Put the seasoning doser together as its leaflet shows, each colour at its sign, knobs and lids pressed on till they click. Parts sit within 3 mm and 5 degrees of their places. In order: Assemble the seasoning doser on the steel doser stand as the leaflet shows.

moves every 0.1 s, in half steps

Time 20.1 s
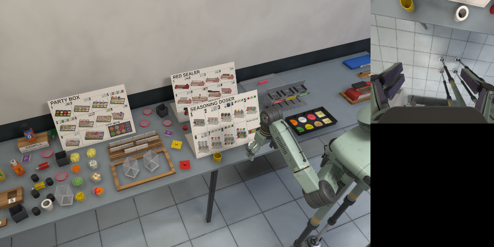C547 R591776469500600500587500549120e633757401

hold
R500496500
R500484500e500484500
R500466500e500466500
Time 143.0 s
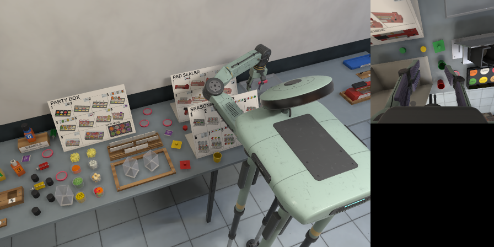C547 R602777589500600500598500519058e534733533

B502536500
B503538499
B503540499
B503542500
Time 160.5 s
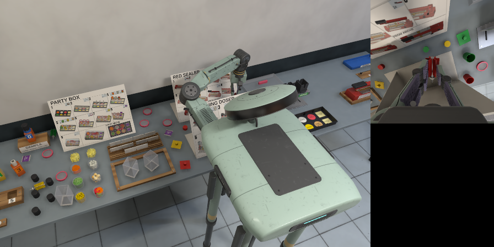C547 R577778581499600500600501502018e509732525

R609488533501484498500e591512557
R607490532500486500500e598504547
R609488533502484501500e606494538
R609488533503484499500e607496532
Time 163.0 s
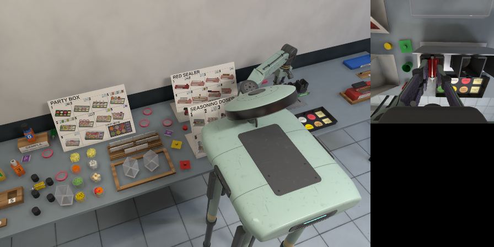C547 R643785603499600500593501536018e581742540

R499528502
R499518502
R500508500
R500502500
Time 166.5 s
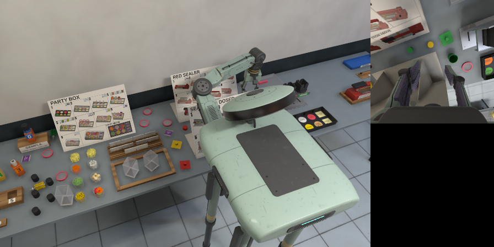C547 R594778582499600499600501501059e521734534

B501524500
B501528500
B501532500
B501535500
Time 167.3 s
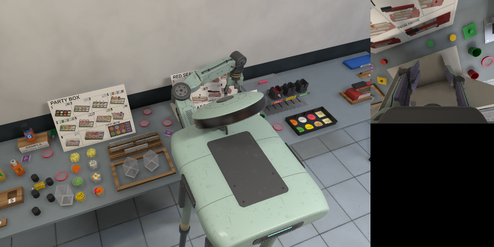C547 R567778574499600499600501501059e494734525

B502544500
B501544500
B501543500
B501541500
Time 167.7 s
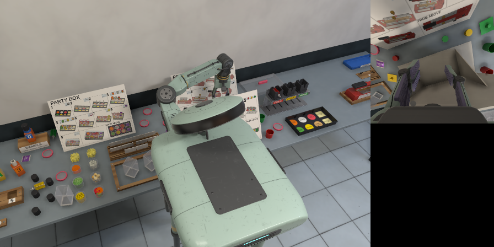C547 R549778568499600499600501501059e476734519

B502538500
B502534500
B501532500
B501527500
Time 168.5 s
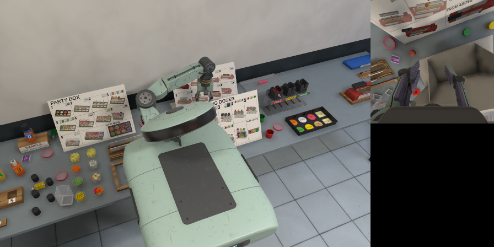C547 R527778561499600499600501501059e454734512

hold
hold
hold
hold
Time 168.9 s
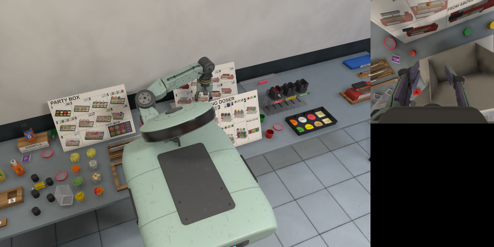C547 R527778561499600499600501501059e454734512

hold
R478502489500502500500
R455506478500506500500
R425508466498510499500
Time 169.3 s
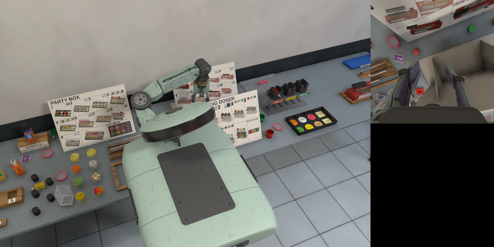C547 R521779557499600499600501498059e449735510

R406510458497514501500e413508455
R396512451497514501500e408510444
R395512449497514501500e409514438
R396512451496514500500e415518435
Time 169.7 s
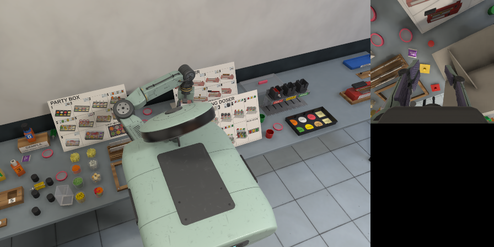C547 R499781547499600498599501488059e430737499

R394512450495514501500e420522431
R396512451496514502500e427524428
R396512451497514501500e431522421
R394512450497514501500e438498405
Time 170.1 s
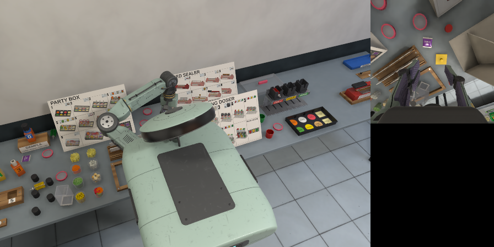C547 R477784536499600497598500478059e414742482

R396512451497514501500e445498401
R394512450496512502500e451506403
R396514451497512501500e461496395
R396514451499512502500e468498394
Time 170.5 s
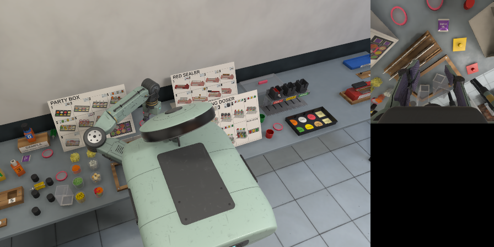C547 R455787525498600496595500469059e404742460

R399510451499512502500e474508400
R398512452499510502500e483498396
R393512452500510500500e489502398
R394512450500510500500e492514404
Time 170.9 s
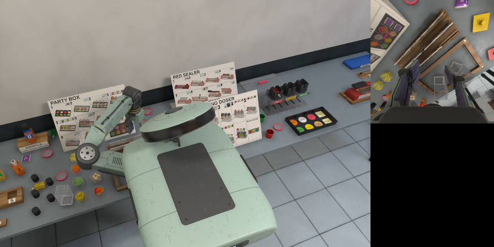C547 R434789514498600496592500461059e400743438

R395512449500510500500e502500403
R396512451500512500500e507498411
R400510453500512500500e505514426
R398514452500512500500e504526435
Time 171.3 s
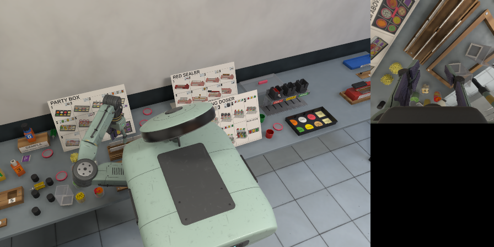C547 R412792503499600497589500453059e401745419

R396514451501512503500e514500434
R399512451501514503500e516494442
R399510451500514500500e512508453
R398512452500514500500e507522462
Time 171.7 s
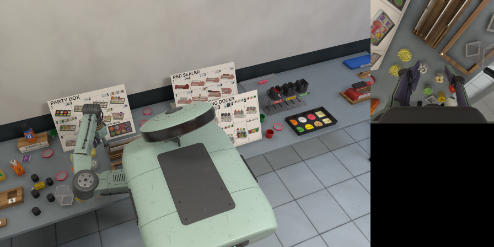C547 R390794492499600498583500445059e403747407

R396514451500516500500e506522466
R396514451502518501500e505518477
R396514451502518501500
R397514454502518501500
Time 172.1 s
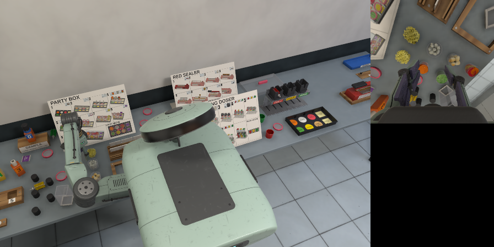C547 R368797482499600499576500435059e405752401

R398512452499518502500e497512501
R398512452499518502500e497506505
R398512452499520502500e493512512
R397516454502520501500e492510516
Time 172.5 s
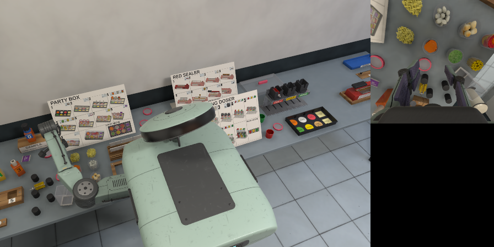C547 R347800470500600499566499425059e404755402

R399516455502520501500
R398516452499520502500
R397518454499520502500
R405524459502518501500
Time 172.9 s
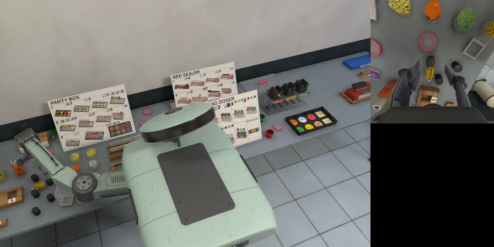C547 R325804460501600500554499416059e400757410

R414526464502516501500e483506567
R442524477499510502500
R467518489498506503500
R485510498
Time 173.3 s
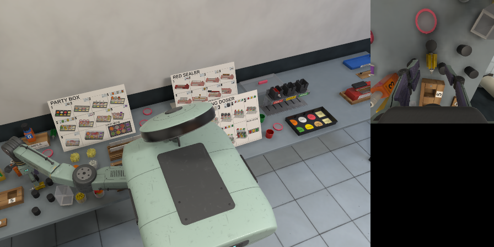C547 R315809454501600500548500412059e398759421

hold
R499500502
hold
hold
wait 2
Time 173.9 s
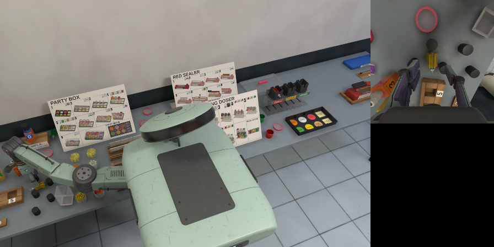C547 R315809455500600500548500412059e398759421

hold
hold
R502500501
hold
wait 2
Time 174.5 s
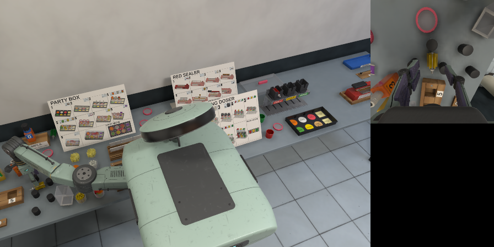C547 R315809455500600500548500412059e398759421

R500516500500500500474
R500532500
R500544500
R502544501502500501500
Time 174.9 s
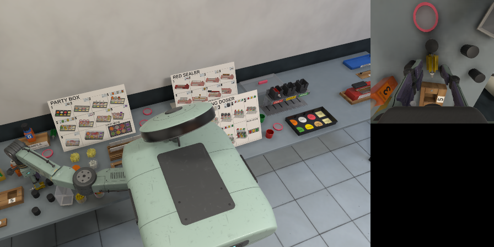C547 R315816455500600500548500412040e398762420

R502536501
R500524500
R500512500
hold
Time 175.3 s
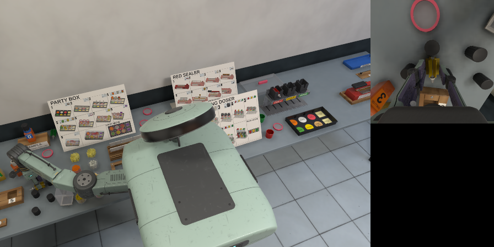C547 R315820455500600501548501412033e398765418

hold
R500500500500500500484
hold
hold
hold
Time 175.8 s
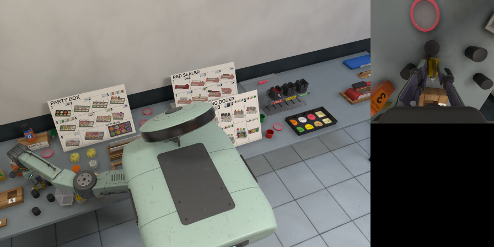C547 R315820455500600501548501412021e398766418

hold
hold
R498496499
R498478499
R500458500
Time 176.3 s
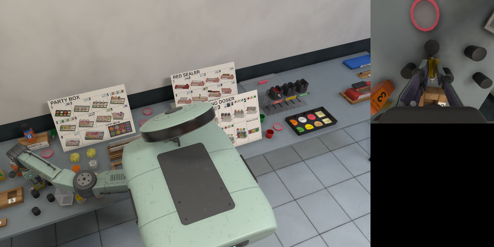C547 R315819455500600501548501412019e398765419

R502444501e500466507
R505444503e502464504
R526454515500498500500
R552466529500494500500
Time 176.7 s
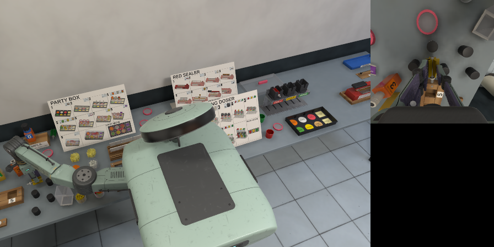C547 R317808456500600501549501413019e398759418

R576470541500490500500
R591472550500488500500e511488451
R596476553498488499500e511488462
R599478557501488498500e510488471
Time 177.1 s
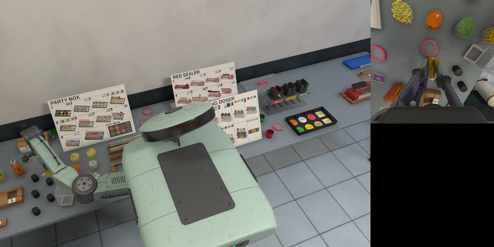C547 R335802467498600499555500417019e401756407

R597482556501488498500e510488480
R600482555501488498500e506490487
R601480556501488498500e503490495
R600480558501488498500e501488503
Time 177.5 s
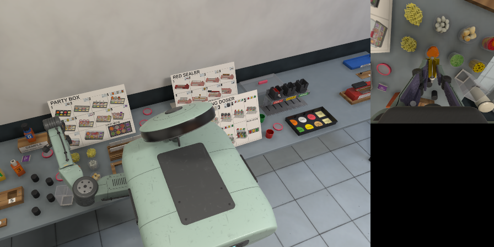C547 R355798479498600500562501422019e403754403

R599482557499488497500e499488509
R599484557499488497500e498484515
R600484558501488498500e497484521
R600482558501488498500e495480532
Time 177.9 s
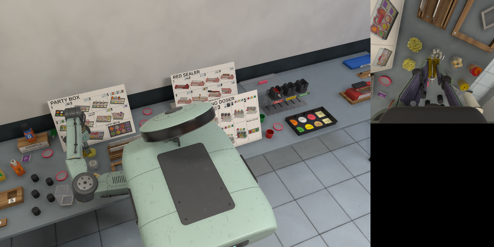C547 R376794491498600499569501428019e403750406

R599482557501488498500e494480536
R600484558501488498500e494478545
R600484558501488498500e494476548
R600484558499488497500e495474555
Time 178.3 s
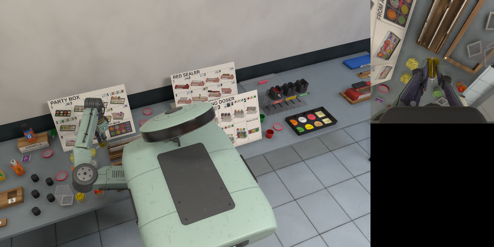C547 R397791503498600499575501434019e402745415

R600484555499488497500e497474559
R600486555501488498500e501472564
R599484557500488500500e504470568
R599484557500488500500e507470574
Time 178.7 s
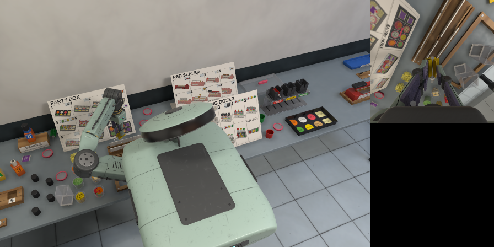C547 R417788515498600499581500441019e401739428

R599484557501488498500e511470579
R600486555501488498500e515470579
R600486555501488498500e514490590
R595486555500488500500e513506594
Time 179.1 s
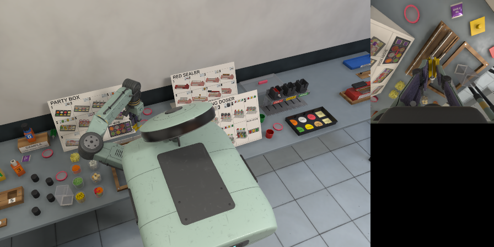C547 R438784528499600498586500449019e404733446

R585486549500490500500e519500584
R573488542500492500500e524488566
R554492530501494498500e522486546
R544494524501494498500
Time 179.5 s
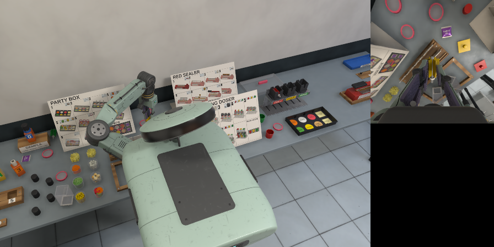C547 R454782537499600498589500454019e408732462

R522496513
R509498505
hold
hold
B500499500
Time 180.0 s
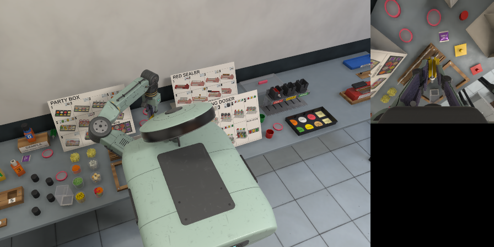C547 R457781539499600498590500456019e410731464

B500496500
B500492500
B500487500
B499483500
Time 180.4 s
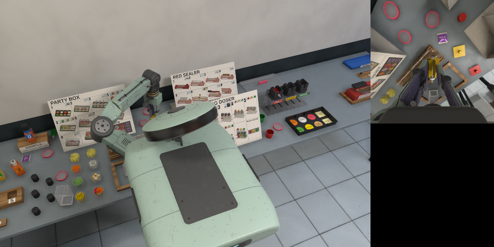C547 R460781540499600498590500456019e412731465

R500500500 B499479500
B499476500
B500472500
B500470500
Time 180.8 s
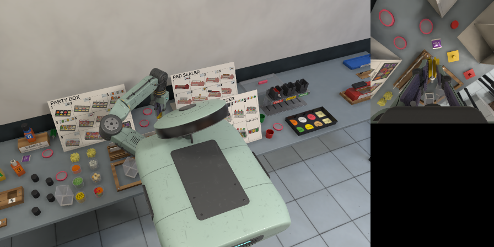C547 R469781543499600498590500456019e422731468

B499466500
B499463499
B499460499
B499459500
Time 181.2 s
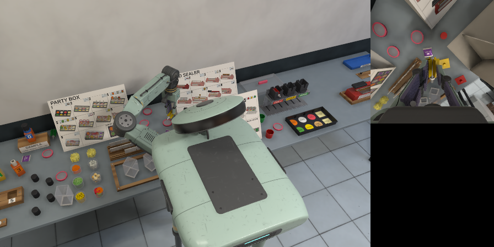C547 R484781548499600498590500455019e437731473

B499457500
B499456500
B499455500
B499455500
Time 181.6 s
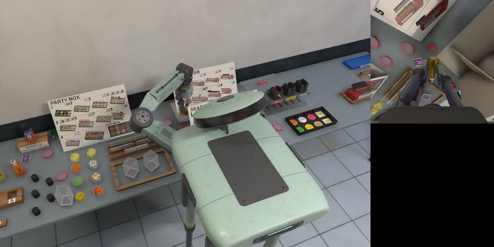C547 R502782554499600498590500455019e454731479

B499456499
B499455499
B499457500
B499457500
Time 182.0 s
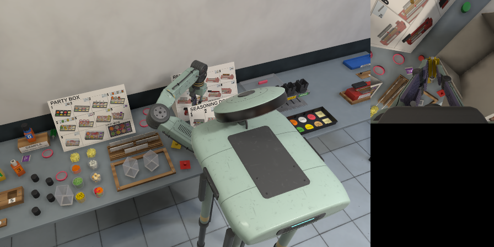C547 R520782560499600498589500455019e472731486

B499459500
B499461500
B499464500
B500466500
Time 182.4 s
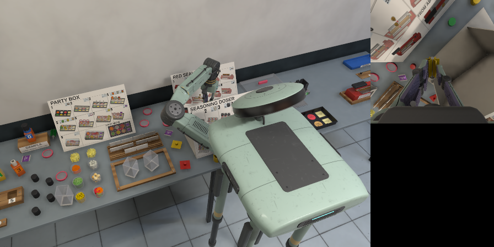C547 R536782565499600498589500455019e488731491

B500469500
B499472500
B499476500
B499480500
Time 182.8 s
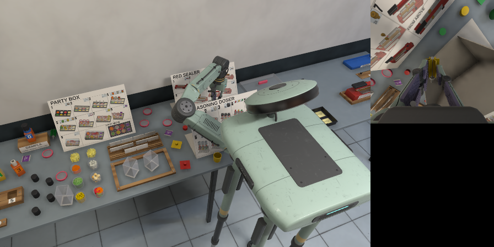C547 R547781569499600498589500455019e500731495

B500484499
B500488499
B500492500
hold
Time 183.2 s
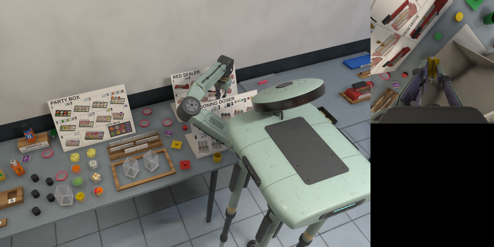C547 R553782571499600498589500455019e505731497

hold
hold
R519498507500496500500e502512520
R545494515500490500500e509518540
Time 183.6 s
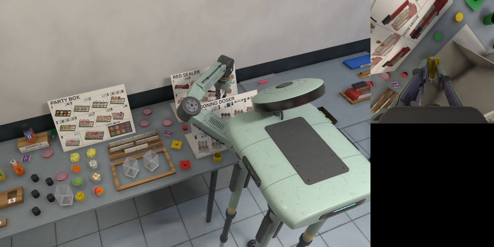C547 R554781571499600498590500456019e505732498

R573490523500484500500
R590488528502480501500
R604486532503478499500e548500580
R602486533503478499500e551506579
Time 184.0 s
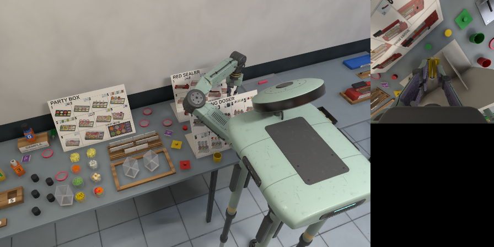C547 R572779577499600499595501469018e513732512

R602488533501480498500e562492572
R602486533500480500500e569484564
R603486531501482498500e571504573
R601488530501482498500e571510568
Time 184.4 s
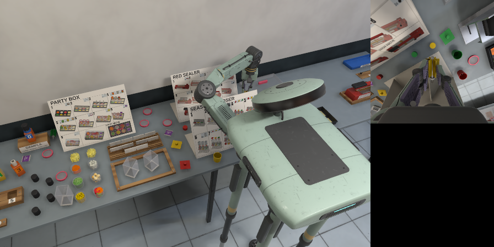C547 R593776585499600499599501483018e527731528

R602490533500482500500e581498560
R603488534502482501500e589488551
R603488534503482499500e592488545
R602490533503480499500e593492539
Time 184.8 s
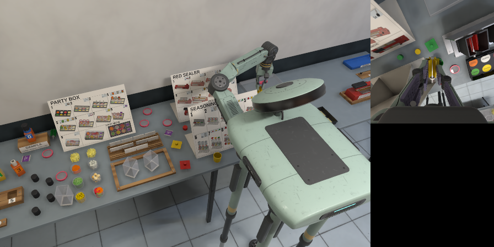C547 R615774592499600498600501497018e545730540

R602490535501480498500e600494536
R604492537503478499500e604498532
R601494537503478499500e607502527
R601496537503478499500e612506520
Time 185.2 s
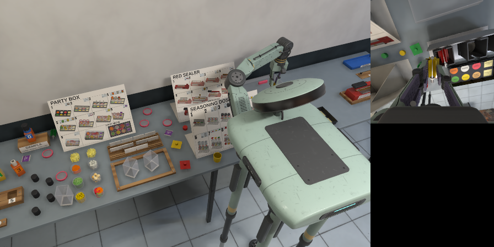C547 R636772600499600498599501512018e567730547

R603498538503476499500e620510514
R601500537504476500500e624514507
R592506534504478500500e619518499
R579512531503480499500e613522491
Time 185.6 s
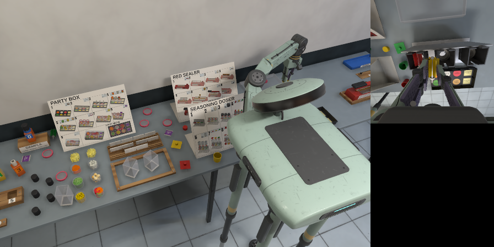C547 R657772608499600499596502529018e594733549

R554516523503486499500
R530518513503492499500
R508512507
hold
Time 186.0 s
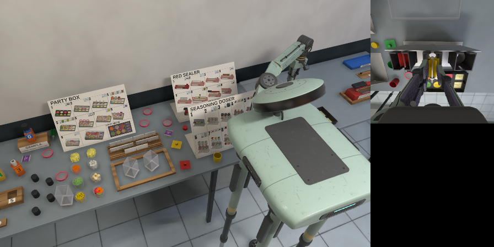C547 R665775611499600500593501536019e605736548

R499500502
hold
hold
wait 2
R501514503
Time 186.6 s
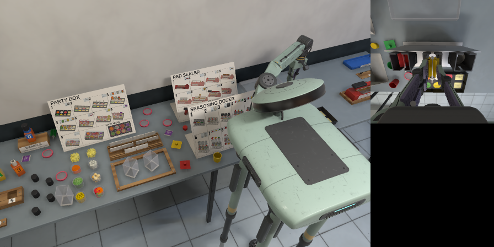C547 R665775611499600500593501536019e604736548

R501528503502500501500
R499538502
R499538502
R499536502
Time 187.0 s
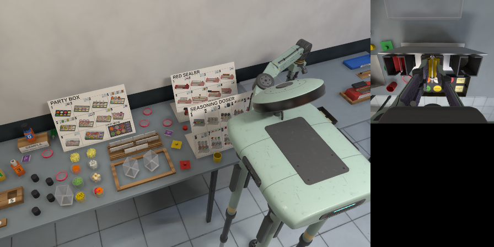C547 R665782612499600501593501536019e602739550

R499532502
R499526502
R501520503
R499510502
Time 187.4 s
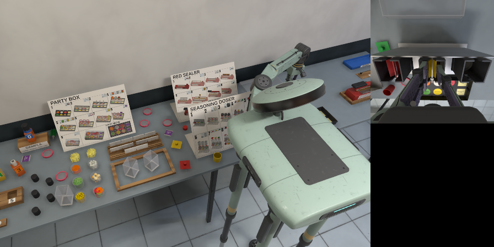C547 R665788612499600501593501536019e600742552

hold
hold
hold
R499502502500500500504
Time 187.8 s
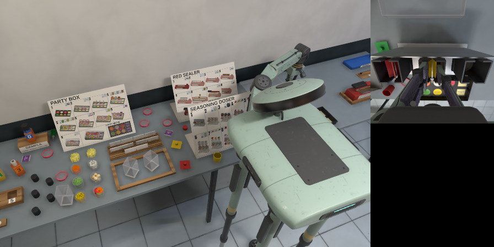C547 R665788612499600501593501536019e600742552

hold
hold
hold
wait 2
R500480500
